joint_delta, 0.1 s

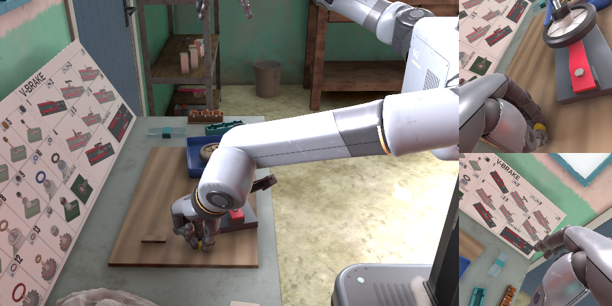R joints 84 71 -39 89 -103 96 -146, 575 -193 332, 0 0 -100, 100 0 0, 96, tips 17 -13 122, 29 106 123, 6 107 125, -18 107 121. L joints 96 84 -109 97 130 -37 -39, 603 311 27, 0 0 -100, -65 76 1, 5, tips 17 -34 123, 24 -57 125, 6 -54 124, -13 -40 64. Torso joints 469. Camera 522 952 581, 4 -87 -49, -100 -3 -1

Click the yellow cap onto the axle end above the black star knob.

L504502496505494503510495t502487496i499510496m500506497r500500497
